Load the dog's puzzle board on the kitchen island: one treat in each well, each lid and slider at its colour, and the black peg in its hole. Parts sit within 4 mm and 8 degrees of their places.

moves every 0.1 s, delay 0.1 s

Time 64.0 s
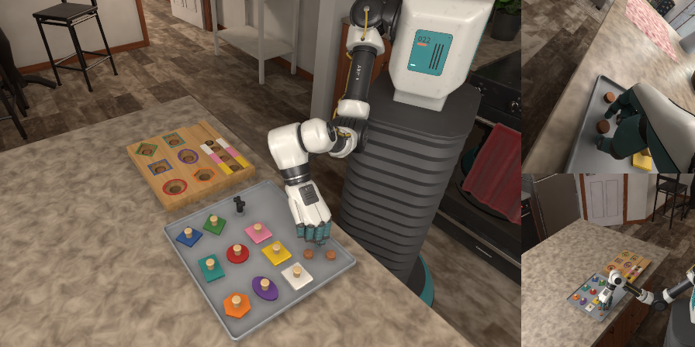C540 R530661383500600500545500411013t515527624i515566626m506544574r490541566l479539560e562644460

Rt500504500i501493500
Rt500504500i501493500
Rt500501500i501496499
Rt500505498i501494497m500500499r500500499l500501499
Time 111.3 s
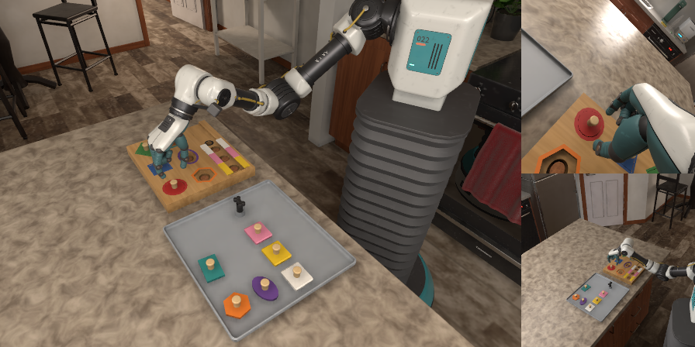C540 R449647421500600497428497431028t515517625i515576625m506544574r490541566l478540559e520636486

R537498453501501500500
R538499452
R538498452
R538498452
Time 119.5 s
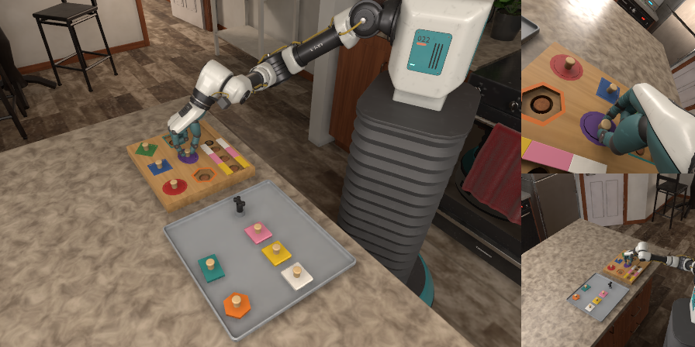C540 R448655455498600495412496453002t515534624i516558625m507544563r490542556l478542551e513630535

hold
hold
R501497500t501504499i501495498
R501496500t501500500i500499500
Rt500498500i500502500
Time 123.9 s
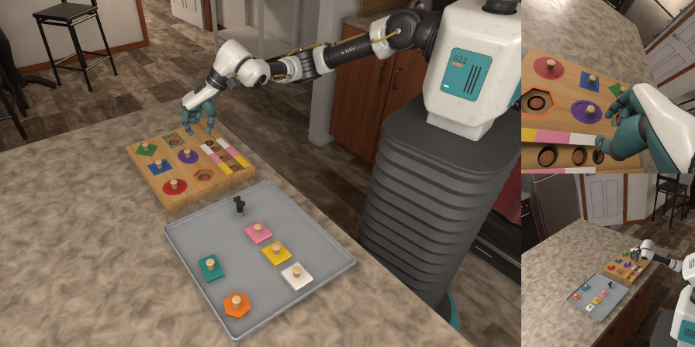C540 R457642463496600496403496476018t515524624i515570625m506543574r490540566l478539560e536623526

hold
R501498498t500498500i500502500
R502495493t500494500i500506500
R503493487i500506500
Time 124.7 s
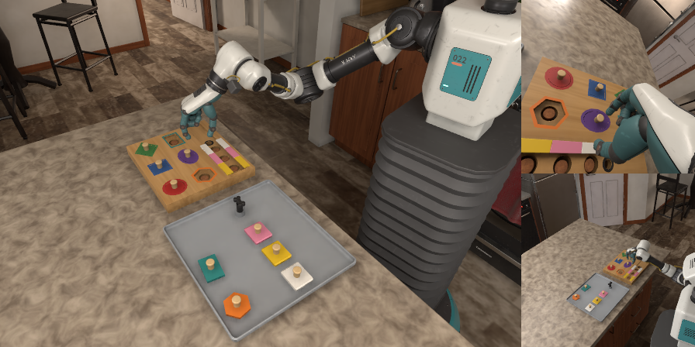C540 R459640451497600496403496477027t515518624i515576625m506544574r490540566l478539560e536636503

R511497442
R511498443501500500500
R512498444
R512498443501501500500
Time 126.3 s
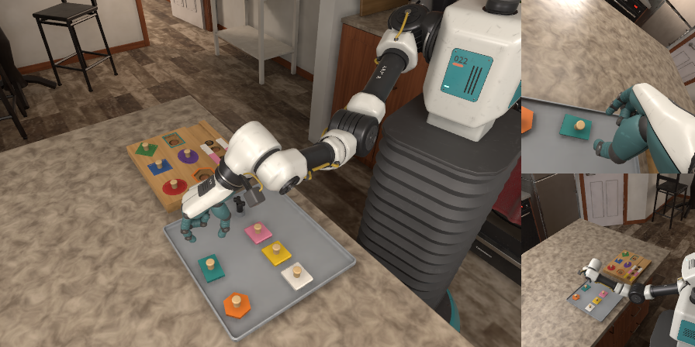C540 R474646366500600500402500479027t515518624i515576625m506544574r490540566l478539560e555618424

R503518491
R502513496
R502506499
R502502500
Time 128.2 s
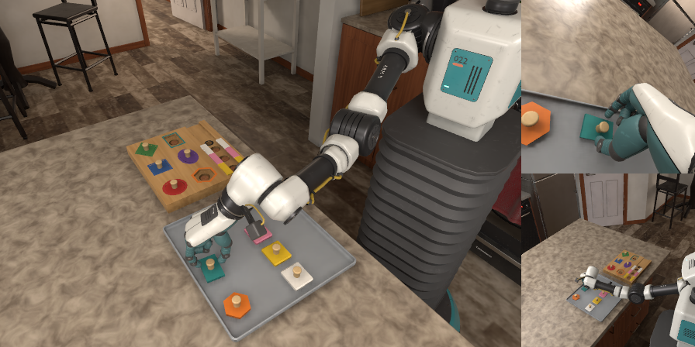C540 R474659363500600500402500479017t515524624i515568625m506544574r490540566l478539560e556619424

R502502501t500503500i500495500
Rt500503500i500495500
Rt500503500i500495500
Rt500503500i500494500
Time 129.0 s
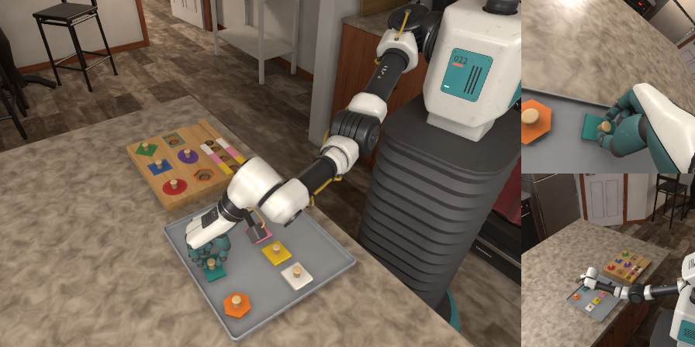C540 R474659363500600500402500479006t515529624i516557626m506544574r490540566l478539560e556619425

Rt500502500i500498499
Rt501508499i501495498m500500499r500500499l501500499
Rt501513498i501492496m500500497r500500497l501500497
Rt501512497i502489496
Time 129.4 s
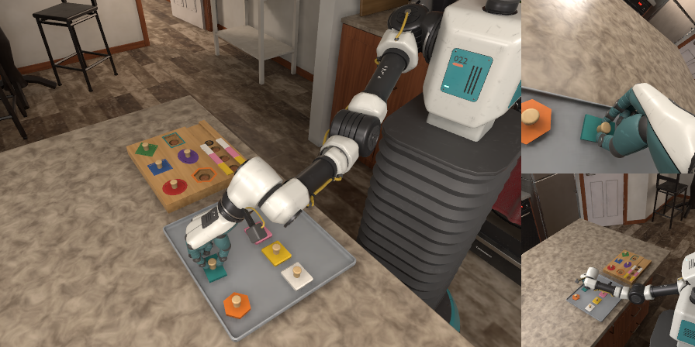C540 R474660363500600500402500479004t515530624i516555625m506544573r490540565l479539559e556619425

Ri502488495m500500497r500500497
R501494500m500500497r500500497l501500497
R501488500m500500497
R500480504i502489496m500500497r500500497
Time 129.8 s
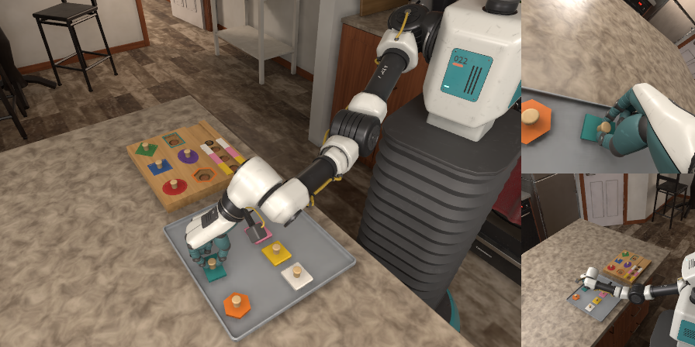C540 R474658363500600500402500479004t515530624i516554625m506544569r490540561l479539555e556619424

R498473512m500500497r500501497l500500498
R493471525
R487474539500499500500t500511497m500500497r500501498l500501498
R484481550500498500500
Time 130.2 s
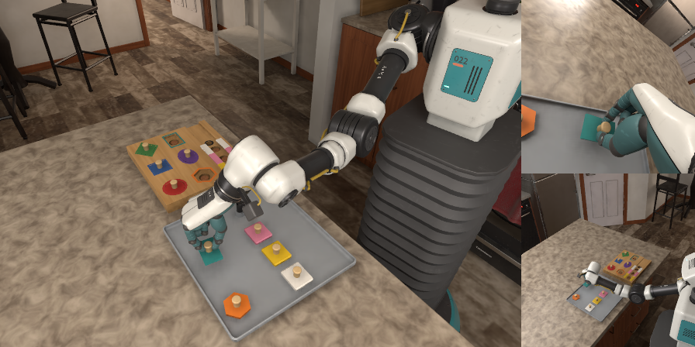C540 R470648374500600500402500478004t515530624i516554625m506544566r490541558l479540553e554622428

R482487555500498500500m500500497r500501498
R482492555500498499500t501511497m500501498l500501499
R482495554500498499500
R482497555500498500500m500501499r499501499l500501499
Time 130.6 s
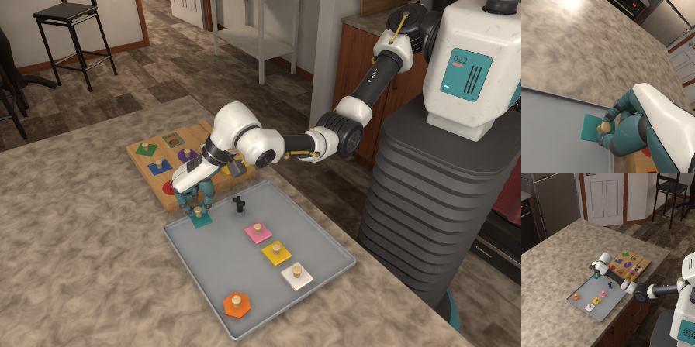C540 R463645393500600499403500476004t515530624i516555625m506545563r490541557l478541552e547630440

R482498555500498500500
R482498555500498500500
R482498555500498500500
R482498554500498500500
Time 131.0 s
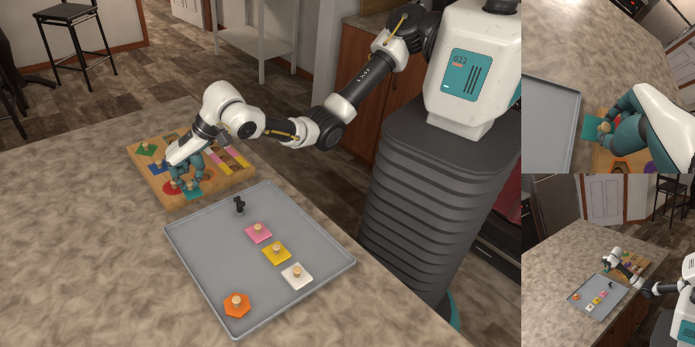C540 R456645414500600499404500473004t515530624i516555625m506545563r490542556l478541551e540635457

R482498555500498500500
R482498554500498500500
R482498556
R482498555500498500500
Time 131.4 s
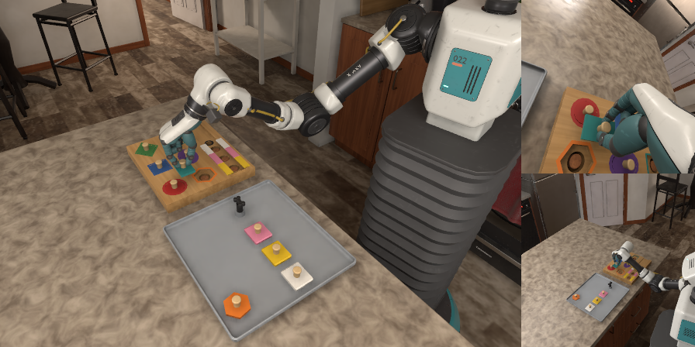C540 R447645439500600499404500471004t515531624i517555625m506545563r490542556l478541551e533635477

R482497554
R482498554500498500500
R482500555500498501500
R483501553500498501500
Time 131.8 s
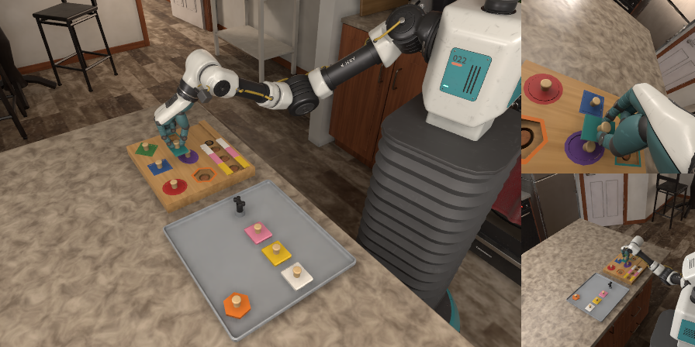C540 R439646460500600499405500468004t515531624i516555625m506545563r490542556l478541551e529629497

R485502548
R488504539499499500500
R492507528
R495508517500499500500
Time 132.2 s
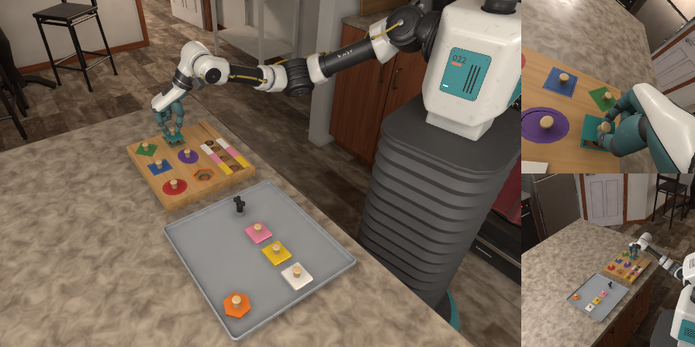C540 R434649474501600498406500466004t515531624i516555625m506545563r490542556l478541551e529623510

R499507507
R500504502
hold
hold
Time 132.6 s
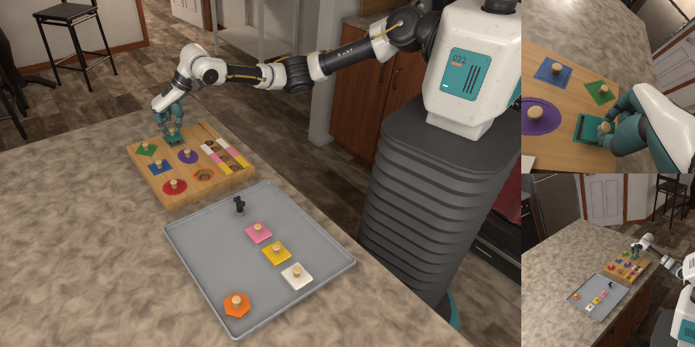C540 R433651475501600499406500466004t515531624i516555625m506545563r490542556l478541551e529623511

R502498500
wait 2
R502501499
R502504498
R502505499
R502504500
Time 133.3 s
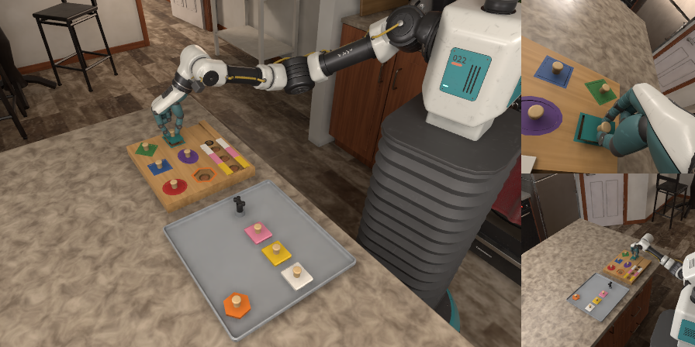C540 R433653475501600499406500466004t515531624i516555625m506545563r490542556l478541551e529624510

R502504500
R502504500
R501503500t502511497i502490497r500501500
R501501500
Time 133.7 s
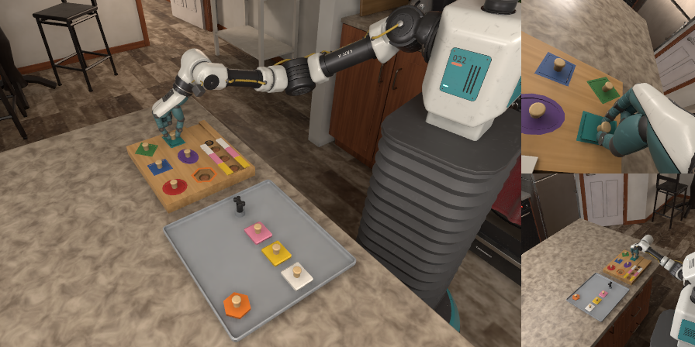C540 R433655475500600499406500466004t515531624i516555625m506545563r490542556l478541551e530625510

hold
R502499499
hold
hold
R502498500t501508498i501492497
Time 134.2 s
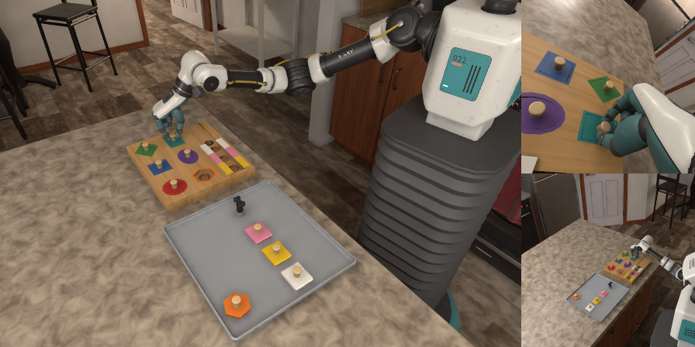C540 R433655475500600499406500466005t516531624i517555626m506545563r490543556l478541551e530625510

R502497500t500503499i500497499
R502496500t500499500i500501500
R501495500t500497500i500503500
R501489500t500495500i500505500
R502484498t500483500i499522499m500498503r500499502l500499501
R507481488500499500500i499519499m500499503r500498506l501498505
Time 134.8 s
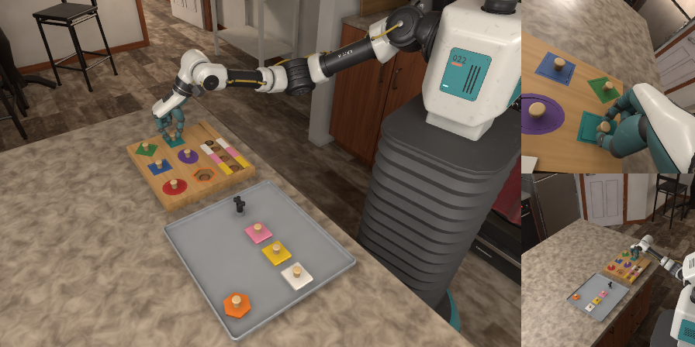C540 R433653475500600499406500466011t515526624i517559626m506545563r490543556l478541551e529624510

R512482476500498500500t500491500i499514499m500499508r500499504l500499504
R518487460500496500500t500501500i499504500m500499507r500499503l500499503
R522492449500495500500m500500506r500500502l500500502
R525496442500494500500m500500504
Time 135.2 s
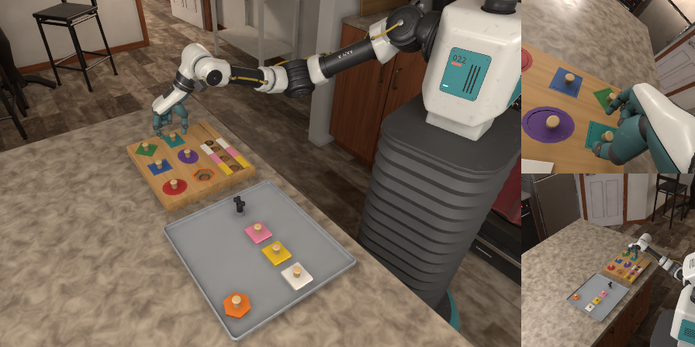C540 R438648464500600499407500463029t515516624i516577625m506543571r490541561l478540555e529628503

R525497442500494500500r500500502l501500502
R525498443500494500500r500500502
R525498444500494500500r500500502l500500502
R525498443500494500500r500500502l500500502
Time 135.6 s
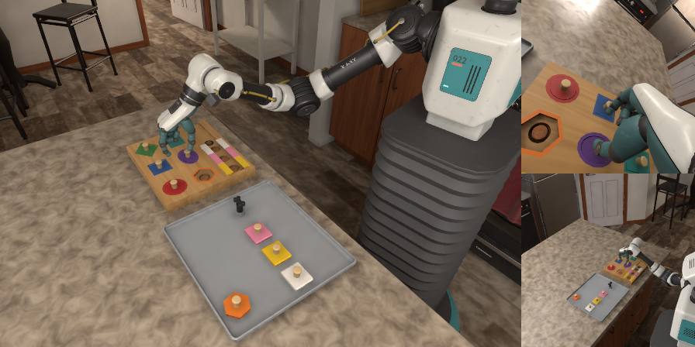C540 R447647442501600499410500455028t516517624i516577625m506543574r490541564l479539558e533635485

R525498443500494500500
R525498443500494500500
R525499444501494500500r500499501
R525498443501494501500
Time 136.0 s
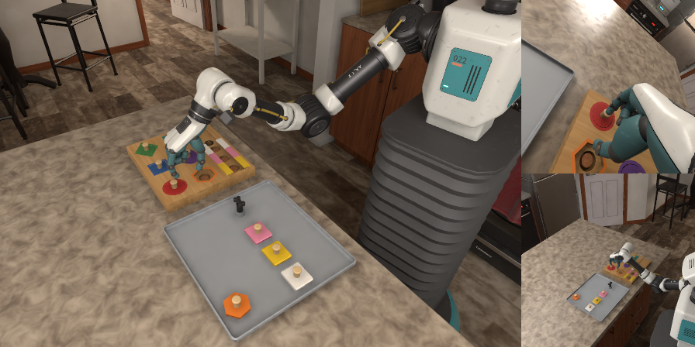C540 R457647420501600499414500448028t516517624i516577625m506543574r490541565l478539559e538637465

R525498443500494501500
R525498443500495500500
R525498444500495500500
R525498443500494500500
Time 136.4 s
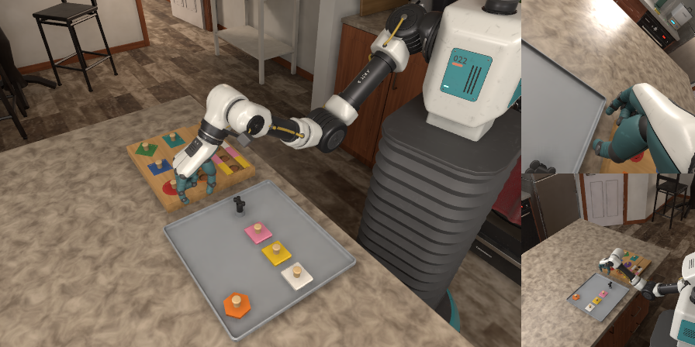C540 R467647394500600500419500441028t516517624i516577625m506543574r490540566l478539559e546635447

R525499444500494500500
R525498443500494500500
R525498443500494501500
R524498444500494501500
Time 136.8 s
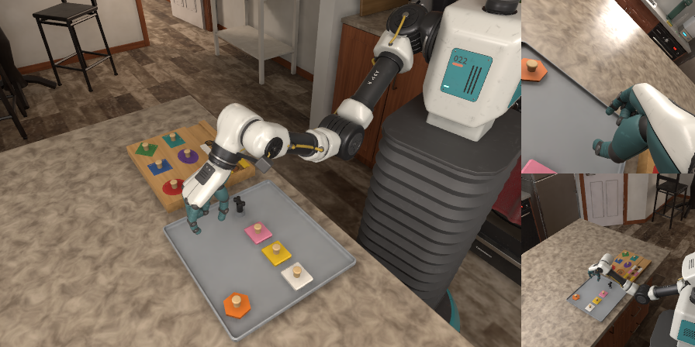C540 R476647375501600500424501436028t516517624i516577625m506543574r490540566l478539559e553628433

R525500443500494500500
R524501446499495500500
R523503450499495501500
R519505459499496501500
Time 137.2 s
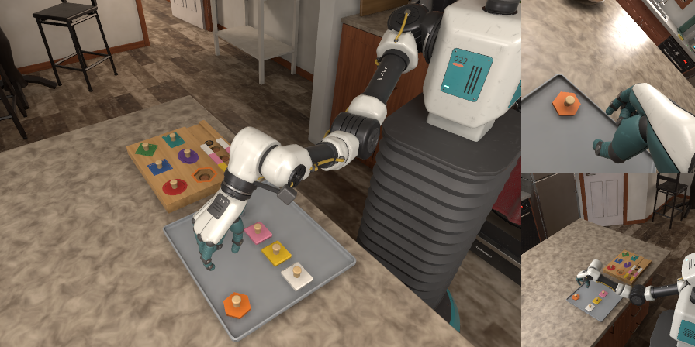C540 R485648353501600500429501430028t516517624i516577625m506543574r490540566l478539559e558618423

R514506469500497500500
R509508481500498500500
R505508491
R503506497
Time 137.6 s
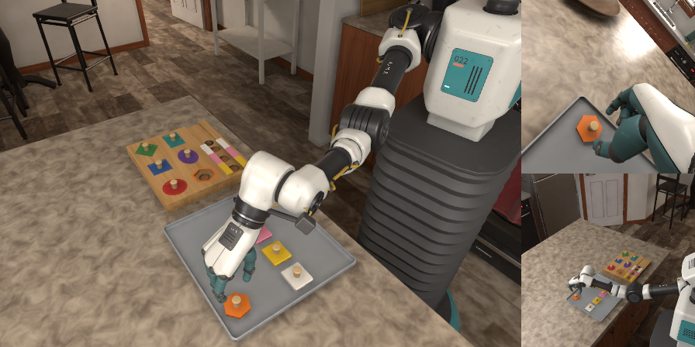C540 R490651342500600501432501427028t516517624i516577625m506543574r490540566l478539559e559611419

hold
hold
hold
R501504501t499505500i499495500
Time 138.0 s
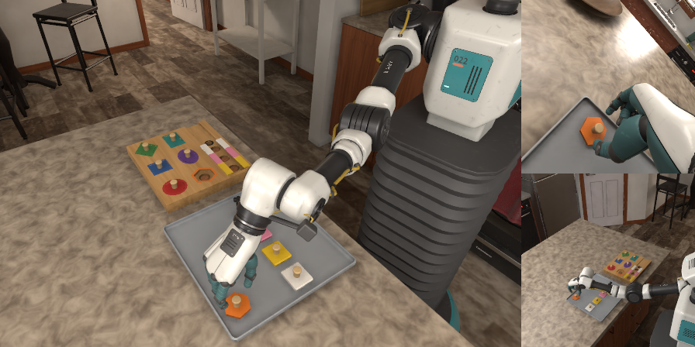C540 R490653342500600500432500427028t516517624i516577625m506543574r490540566l478539559e559611419

R501509501
R500513501i500495500
R500512500t500504500i500495500
R501509500t500504500i500495500
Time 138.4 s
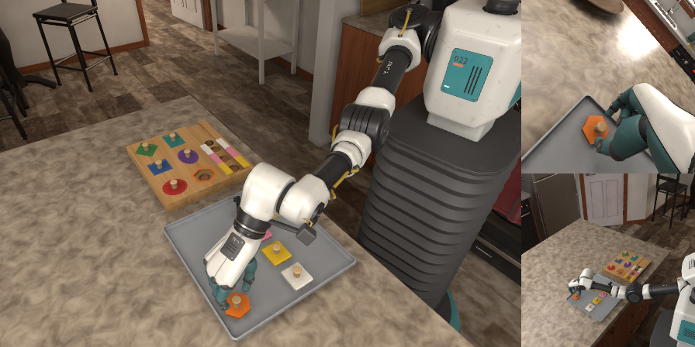C540 R489657342500600500432500427021t515522624i515572625m506543574r490540566l478539559e558612419

R502506500t500504500i500495500
Rt500504500i500495500
Rt500504500i500494500
Rt500504500i500494500
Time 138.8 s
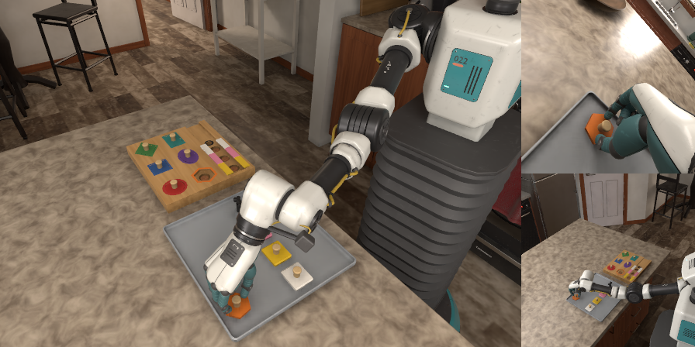C540 R489659341500600500432500427013t515526624i515566626m506543574r490540566l478539559e558612419

Rt500505500i500494500
Rt500504500i501494500
Rt500504500i501494500
Rt500505500i501494500
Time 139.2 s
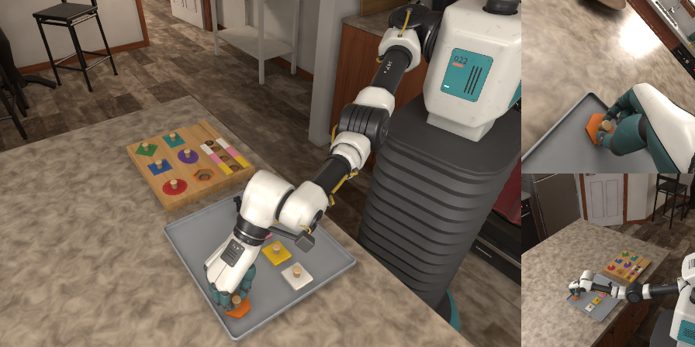C540 R489659341500600500432500427005t515531625i516559626m506543574r490540566l478539559e558612419

Rt500503499i500496499
Rt501507498i501493497m500500499r500500498l501500499
Rt501511496i502489495m500500497r500500497l501500497
Rt501512496
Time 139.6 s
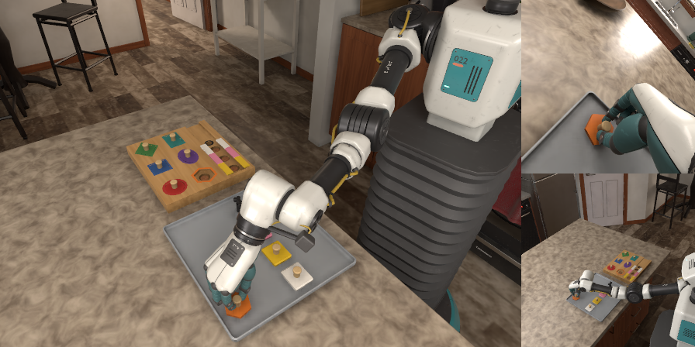C540 R489659341500600500432500427003t515533624i516557625m506543573r490540564l479539558e558612419

Rt501512496i502488496m500500497r500500497
Rm500500497r500500497l501500498
R502495501t501511497m500500497l501501498
R501489501m500500497r500500497l501501498
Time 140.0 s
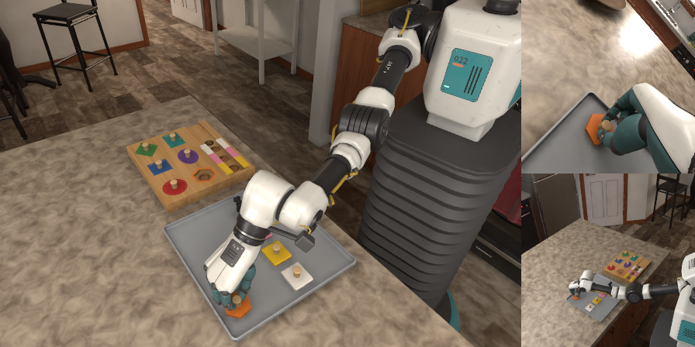C540 R489659341500600500432500427002t515533624i516557626m506544570r490540561l479539556e558612419

R500481506m500500497l500500498
R498474514500499500500m500500497r500501497l500500498
R494474528500497500500
R490478541500495500500m500500497r500501498l500501498
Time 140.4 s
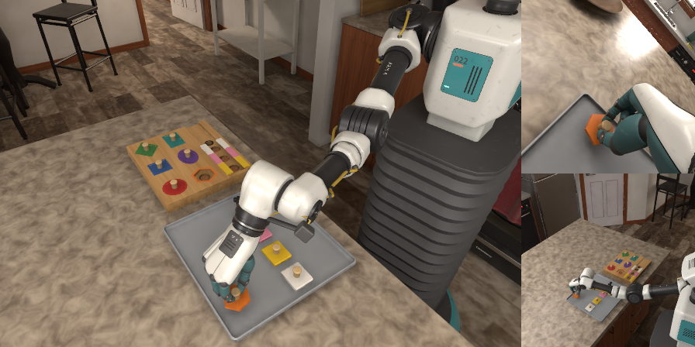C540 R488652345500600500432500427002t515533624i516557626m507544566r490540558l479540553e558616421

R487485551500495500500
R486490554500495500500
R485494556500494499500m500501499r499501499l500501499
R486496555500494499500
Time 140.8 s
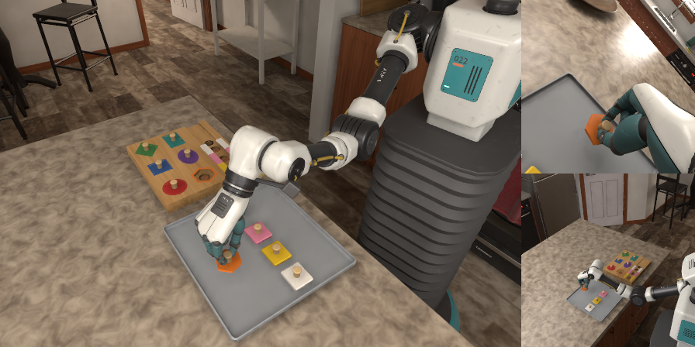C540 R482647367500600499438500421002t515533624i516557626m507544564r490541557l478541552e554628432

R486498555501494500500
R486498555501495500500r500502499
R485498555501494500500
R485498556500494499500
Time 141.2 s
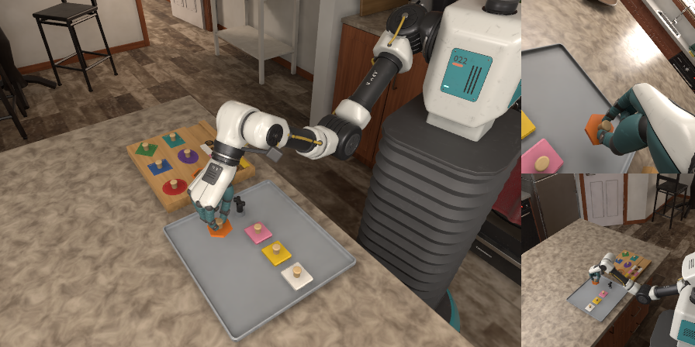C540 R476647386500600500443500417003t515533624i516557626m507545563r490542556l478542551e547635447

R486499555500494499500
R486499556500495499500
R486498554500495500500
R486499555500495500500
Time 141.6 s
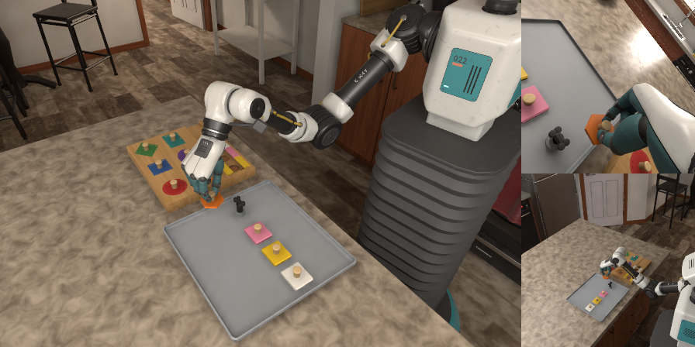C540 R470647407501600500450500413003t515533624i516557626m507545563r490543556l478542551e538638468

R487500552500495500500
R488501549500495499500
R490501539500496499500
R492503530500497500500
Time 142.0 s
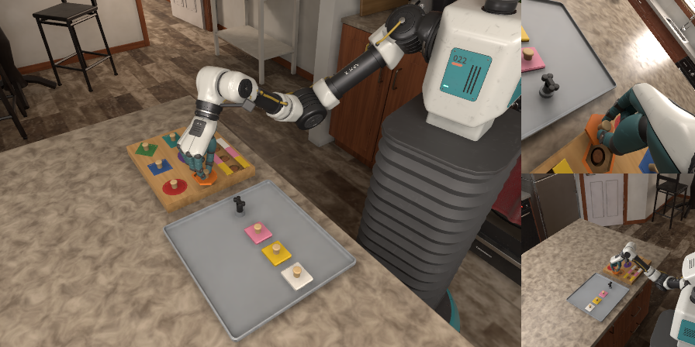C540 R464648427501600500456501410003t515533624i516557626m507545563r490543556l478542551e533635489

R496505518500498500500
R499506509
R501503502
hold
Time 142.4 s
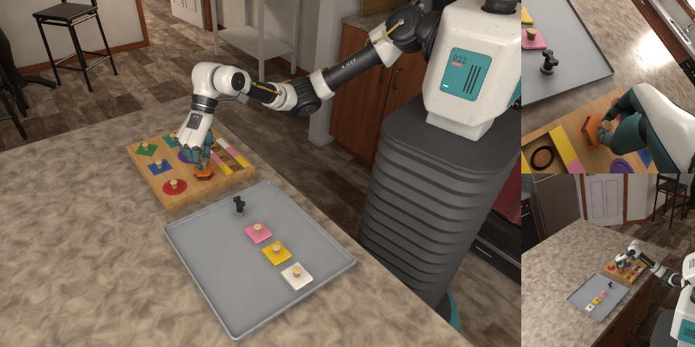C540 R462651434501600500458501409003t515533624i516557626m507545563r490543556l478542551e532634494

hold
R502499500
hold
R501499500
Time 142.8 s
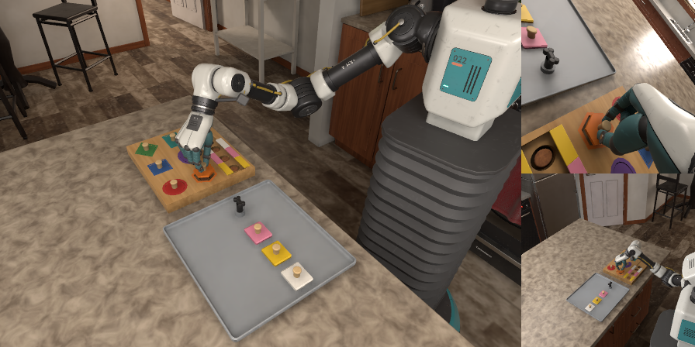C540 R462651434501600500458501409003t515533624i516557626m507545563r490543556l478542551e532634494

R501501500
R501503499499500501500
R501505499
R501504499
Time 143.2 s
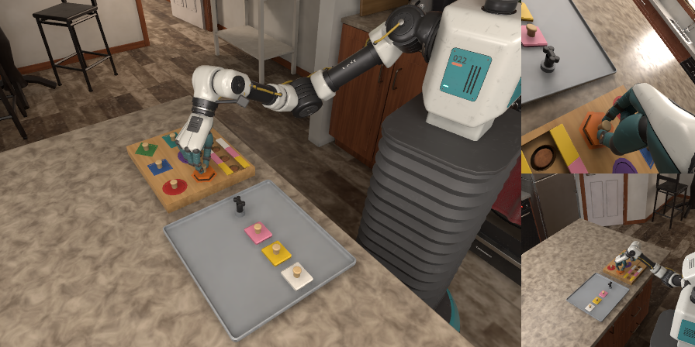C540 R462653434501600499458500409003t515533624i516557626m507545563r490543556l478542551e533634495

R501505500
R502505500
R502503500
R501502500
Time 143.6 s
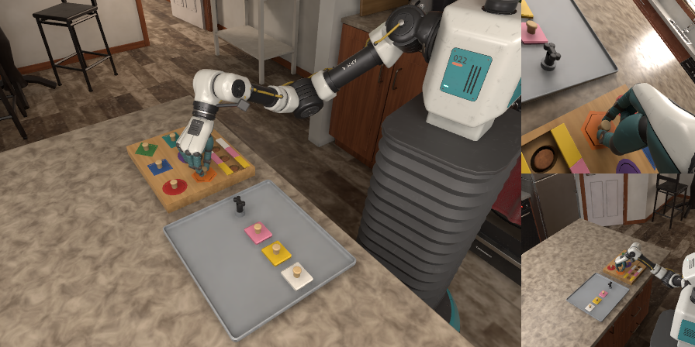C540 R462655434501600499458500409003t515533624i516557626m507545563r490543556l478542551e534635495

hold
R501499500
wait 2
Rt501506498i501494498
R502497500t500499500i500499500
Rt500498500i500502500
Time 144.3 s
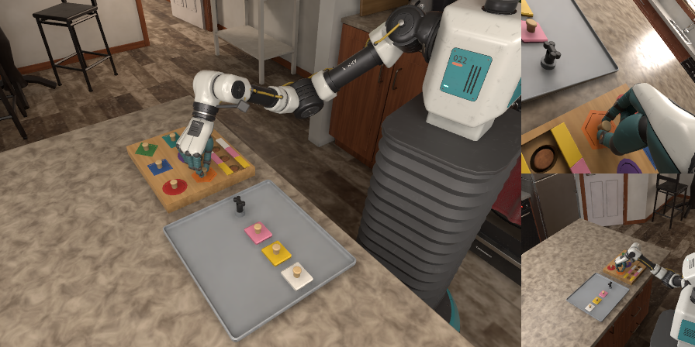C540 R462655434501600499458500409004t515532624i516557626m507545563r490543556l478542551e534635495

R501495500t500496500i499504500
R501491500t500490500i499513499m500500502r500499502l500499501
R502485499500499500500t500484500i499520499m500500504r500496503l501497503
R508482491500498500500t500489500i499515500m500499504r500499505l500499504
